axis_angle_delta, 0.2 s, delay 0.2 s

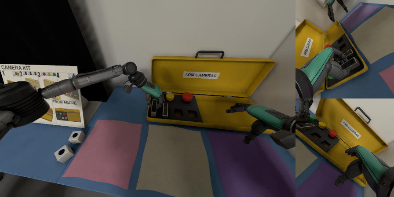R 438 -287 868, 21 5 -98, 96 15 21, 96, tips 15 -12 123, 21 106 124, 4 106 125, -13 107 122, -28 104 102. L 540 39 828, 0 -3 -100, 0 100 -3, 20, tips 14 -29 124, 23 -65 125, 6 -65 125, -10 -43 56, -22 -42 51. Base. Head 8 30. Camera 191 13 1207, 72 12 -69, 14 -99 -3

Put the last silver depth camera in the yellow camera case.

right position: 0.0 0.0 0.0; thumb: 0.0 0.0 0.0; index: 0.0 0.0 0.0; ring: 0.0 0.0 0.0
left position: 0.0 0.0 -1.2; gripper: 0.6; thumb: 0.2 -2.1 -0.6; index: -0.1 1.1 -0.3; middle: 0.0 1.1 -0.4; ring: 0.0 0.0 0.0; little: 0.0 0.0 0.0
base: 0.0 0.0 0.0
head: -0.1 0.0
